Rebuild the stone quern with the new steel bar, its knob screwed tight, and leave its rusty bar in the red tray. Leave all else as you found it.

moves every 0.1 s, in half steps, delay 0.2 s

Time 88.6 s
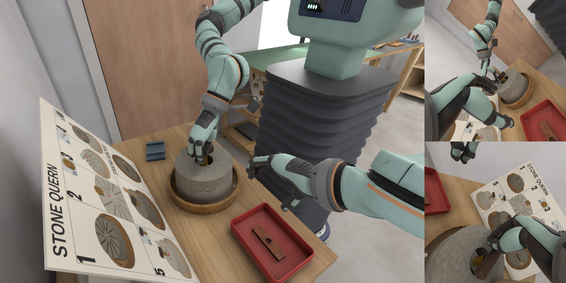C535 R494585353494600507439502421000t513540603i519546606m504539604e498527441 L526575319477594526561534429063t513499605i518423606m503422606e616530310

R511470507500498500500t499482502i500511501m500512502
R507472511498490498500t499476502i501516501m499521502
R504482516498480496500t499480500i499515500m500515500
R500490520495474495500t500489500m500512500
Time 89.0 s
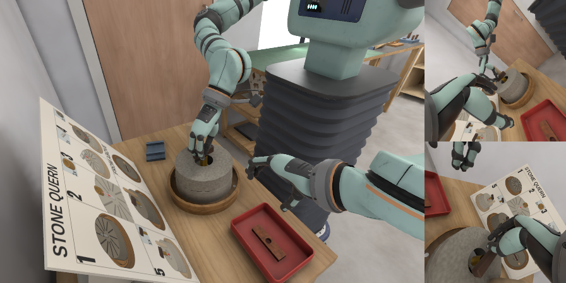C535 R495580354495600506442502418014t512526604i519555607m503551605e496526443 L526575319477594526561534429063t513499605i518423606m503422606e616530310

R499496522495472495500i499503499e476488533
R497496523495470495500
R498496520495472495500
R500496518497478494500
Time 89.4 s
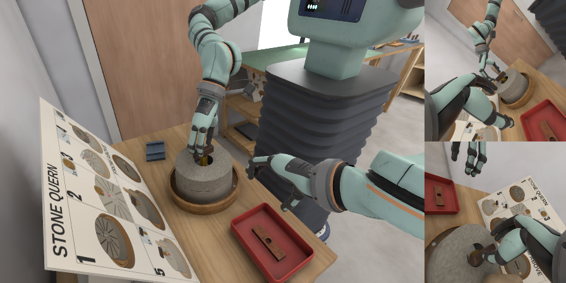C535 R494579358497600502461501408035t512515604i518563606m503562605e491524451 L526575319477594526561534429063t513499605i518423606m503422606e616530310

R500496514498476496500t501501500i499499500
R501498508500454496500
R501500506502432498500
R498496502500422500500
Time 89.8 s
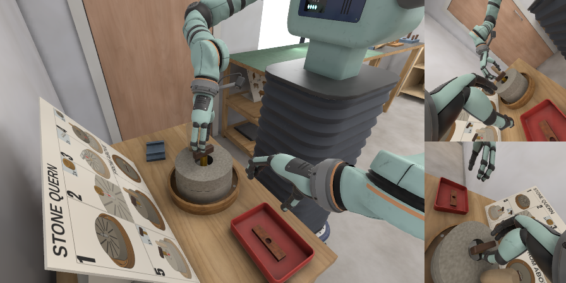C535 R495579360500600500485500401034t513516604i518563606m503562605e488521455 L526575319477594526561534429063t513499605i518423606m503422606e616530310

R498496502498420500500
R500496502500418498500
R502496502500422498500
R504494502498448498500
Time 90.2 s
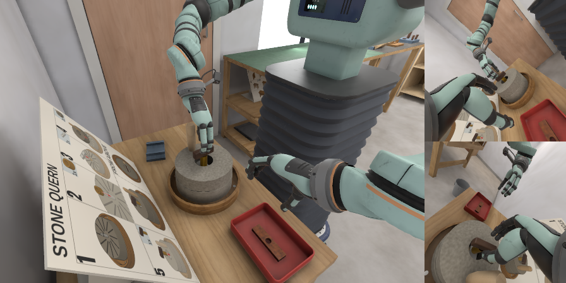C535 R494579360499600501545501411034t513516604i517562606m503562605e489519451 L526575319477594526561534429063t513499605i518423606m503422606e616530310

R502496502500474500500
hold
R500496504500498500500
hold
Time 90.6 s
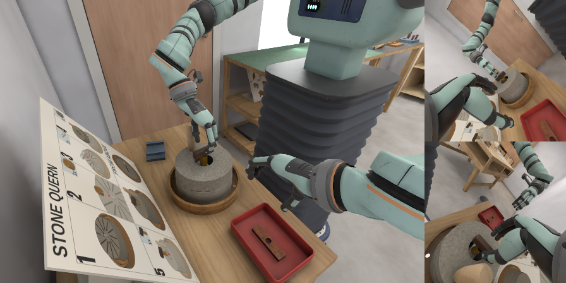C535 R494579360500600500566500425034t513516604i517562606m503562605e491521445 L526575319477594526561534429063t513499605i518423606m503422606e616530310

hold
R502510502500504500500t500502500i500496500m500497500
R502522502500508500500t500505500i500494500m500495500
R500524504500510500500i500494500m500495500
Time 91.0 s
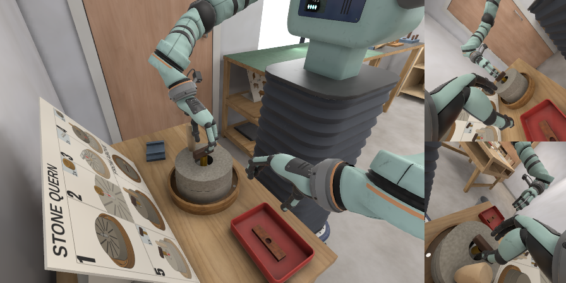C535 R494580360500600500566500424033t513516604i517562606m503562605e492521445 L526575319477594526561534429063t513499605i518423606m503422606e616530310

R500522504500510502500t500504500i500494500m500495500
R502512504t500504500i500494500m500495500 L500496504
R502502504498502500500t500504500i500494500m500495500
Rt500504500i500494500m500494500
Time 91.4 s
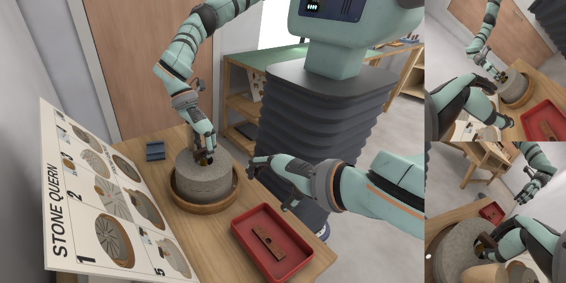C535 R495585360500600500561500421019t513522604i517553606m503555605e493524446 L526575319477594526561534429063t513499605i518423606m503422606e616530310

R500496502500500500500t500504500i500494500m500494500
Rt499504500i500496500m500494500
Rt499504500i500499499m500494500
Rt500506498i500493497m500497498
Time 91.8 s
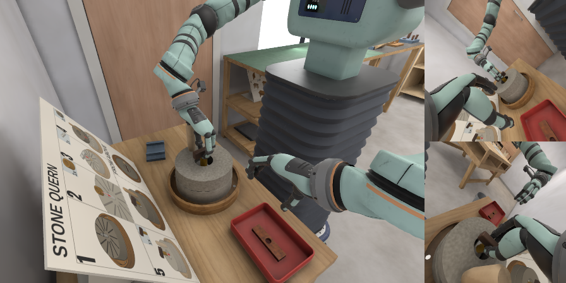C535 R495585360500600500561500420012t513525605i517549606m503550606e493524446 L526575319477594526561534429063t513499605i518423606m503422606e616530310

Rt502518493i499485494m501494496
Rt504529487i499478490m501490494
R500496504500506500500t504531485i499476489m501488494
R500496504500532500500i499476488
R498498504500560500500
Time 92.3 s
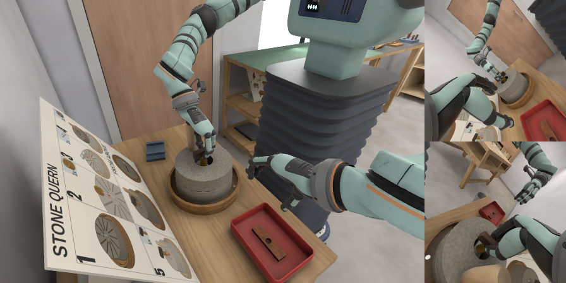C535 R495585360500600500559500419008t513527604i517547606m504548605e493524446 L526575319477594526561534429063t513499605i518423606m503422606e616530310

R498498504500572500500
R501498506500574500500
R501498506500574500500e496500515
R501498506500574500500
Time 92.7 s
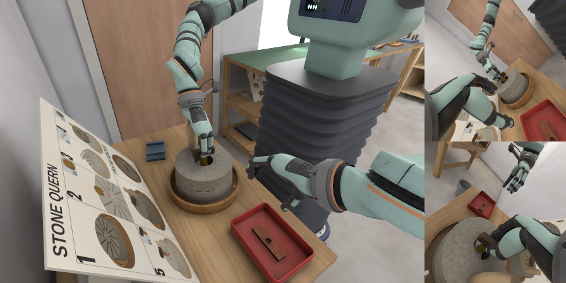C535 R494585360500600501520501402008t512527604i518547606m504549606e488520452 L526575319477594526561534429063t513499605i518423606m503422606e616530310

R501498506498574502500t508530485i498479489m500486493
R501498506498574502500
R499496506500576500500t512530485m499483492
R499496506500576502500
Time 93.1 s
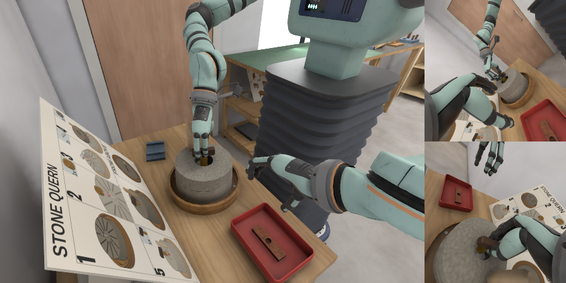C535 R495585359500600500465500406008t507528603i518545605m505552606e491526453 L526575319477594526561535429063t513499605i518423606m503422606e616530310

R499498506500576502500t515530485i498481490m499481490
R499498508500572502500i498482491m502483492
R499496510502546502500t518531485i498484492m501481491
R501496510t519530485m497478489
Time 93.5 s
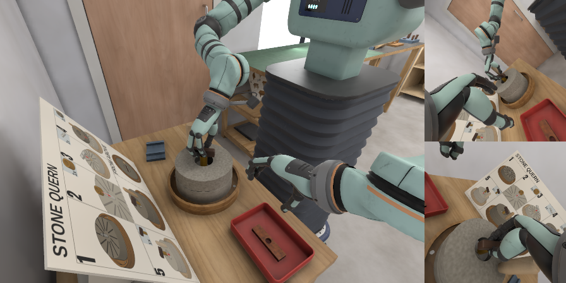C535 R494585359500600499420500439007t504528603i518543604m506554607e499534447 L526575319477594526561535429063t513499605i518423606m503422606e616530310

Rt521530485m497477488
Rt521530484m496478489
R501496510500500500500t514524491i498489494m497484493
R501496510500484500500t507508498i499497498m499494498e485488506
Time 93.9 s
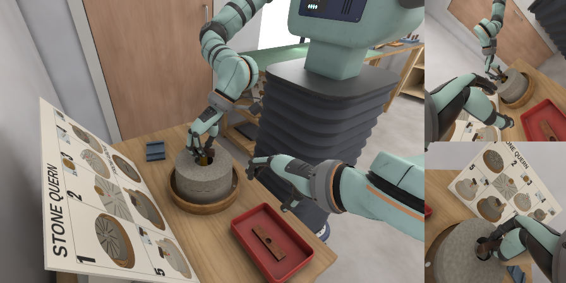C535 R494585359500600500414500450007t503529603i519542604m506555607e501535446 L526575319477594526561535429063t513499605i518423606m503422606e616530310

R501496510502468500500t500499500i500501500m501500500e475480513
R499496510502460500500t500498500m501501500e476480519
R499496508502456500500t500498500i500500499m501501500e476478519
R499498506502456500500t500497500i500500499m501502500
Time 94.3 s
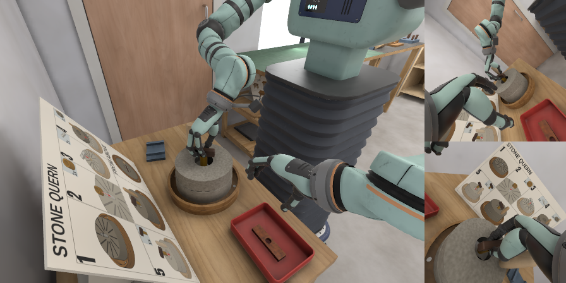C535 R495585359499600500424499435010t503528603i519546605m507557608e496532449 L526575319477594526561534429063t513499605i518423606m503422606e616530310

R498498504500456498500t502494500i500504499m500504499
R498490502500460498500t505490501i500513499m498508498
R500482504500468500500t507486501i499520498m498512498
R502468504500482500500t506485502i498521500m497513499
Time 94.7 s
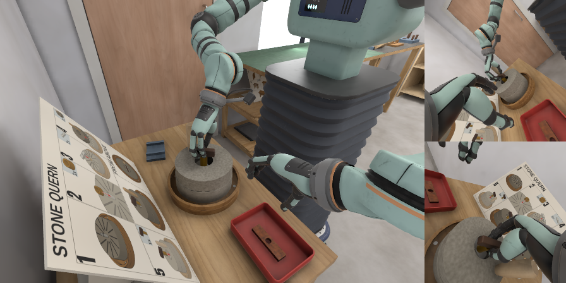C535 R494585360500600500449500414018t504524603i520550605m508559607e492527453 L526575319477594526561534429063t513499605i518423606m503422606e616530310

R502452502t504490501i498512501m497507500
R500434502t503494500m498502499
R501420506t502498500m499499500e478454503
R501424522494500503500i500499500e476460521
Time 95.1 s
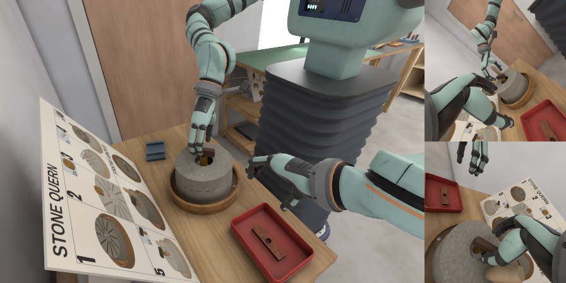C535 R494577360499600500460500409050t511509605i518571605m504572606e488521454 L526575319477594526561534429063t513499605i518423606m503422606e616530310

R497438543489502505500
R494458569481506508500
R495476591475508511500
R494486599473508511500
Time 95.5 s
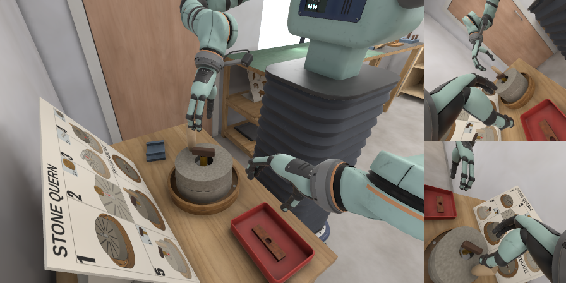C535 R494562368495599491458490410050t513508605i518571605m504571606e483517465 L526575319477594526561535429063t513499605i518423606m503422606e616530310

R494488595475508511500
R497492575481506510500
R498494553485506508500
R499498528
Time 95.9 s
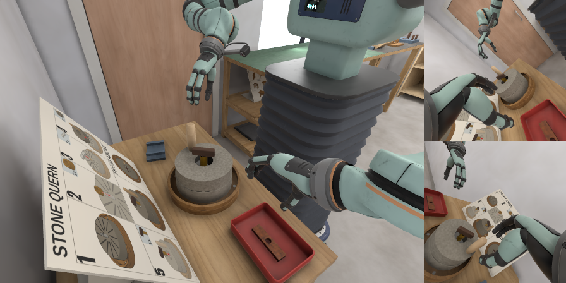C535 R492559387486595474455470416050t513508605i518570605m504571606e485522489 L526575319477594526561534429063t513499605i518423606m503422606e616530310

R499500512
hold
R500498502498500502500
hold
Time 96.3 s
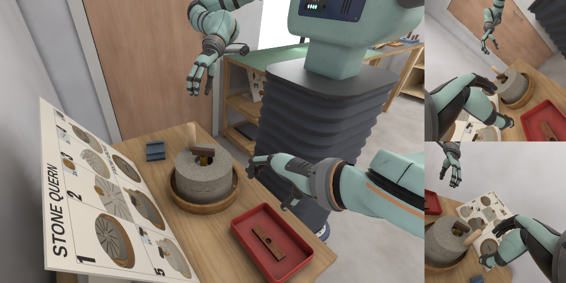C535 R492559391484594471454466418050t513508605i518570605m504571606e487523494 L526575319477594526561534429063t513499605i518423606m503422606e616530310

R502496504500500500500
hold
hold
hold
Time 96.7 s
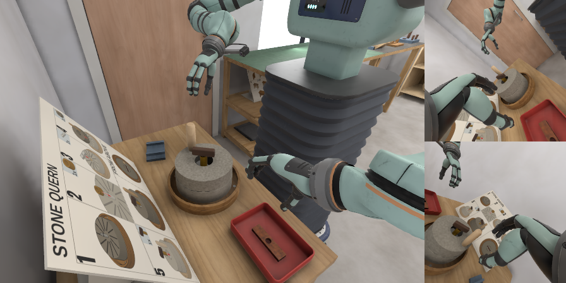C535 R492558391483594470454466418050t513508605i518570605m504571606e487523494 L526575319477594526561534429063t513499605i518423606m503422606e616530310

hold
hold
hold
hold
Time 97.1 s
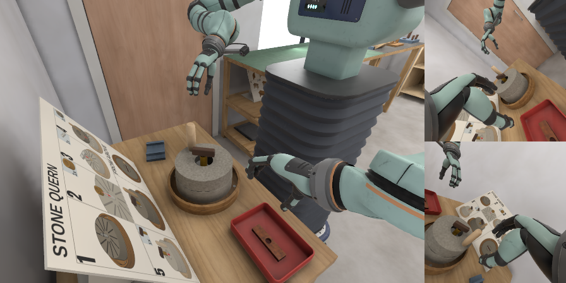C535 R492559391483594470454466418050t513508605i518570605m504571606e487523494 L526575319477594526561534429063t513499605i518423606m503422606e616530310

hold
hold
hold
hold
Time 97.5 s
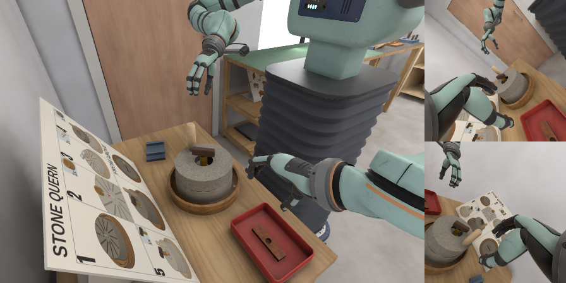C535 R492559391483594470454466418050t513508605i518570605m504571606e487523494 L526575319477594526561534429063t513499605i518423606m503422606e616530310

done
